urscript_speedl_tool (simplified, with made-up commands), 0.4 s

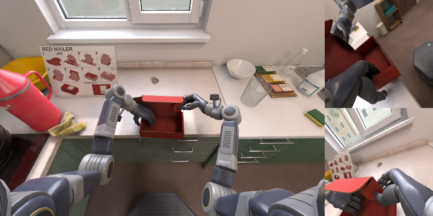R 90 535 434, -88 48 4, 6 2 100, 13, tips 14 36 123, 21 63 125, 4 65 125, -12 65 123, -27 63 109. L -99 649 395, -3 100 -2, -100 -3 6, 45, tips 15 -17 124, 21 -77 125, 4 -77 125, -13 -77 121, -27 -79 109. Base. Head 0 52. Camera 1467, 0 79 62, 100 0 0

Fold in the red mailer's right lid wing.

right: speedl(in_tool([-0.045, 0.005, -0.081, 0.02, -0.24, 0.05]), a=5)
right: rq_move(159)
right: set_thumb([0.000, -0.033, 0.003])
right: set_index([0.000, 0.022, 0.003])
right: set_middle([0.000, 0.016, 0.003])
right: set_ring([0.000, 0.024, -0.001])
right: set_little([0.000, 0.023, 0.000])
left: speedl(in_tool([0.000, 0.000, 0.000, 0.00, 0.00, 0.00]), a=5)
left: rq_move(114)
left: set_thumb([0.000, 0.000, 0.000])
left: set_index([0.000, 0.000, 0.000])
left: set_middle([0.000, 0.000, 0.000])
left: set_ring([0.000, 0.000, 0.000])
left: set_little([0.000, 0.000, 0.000])
set_base([0.000, 0.000, 0.000])
set_head([0.00, 0.00])
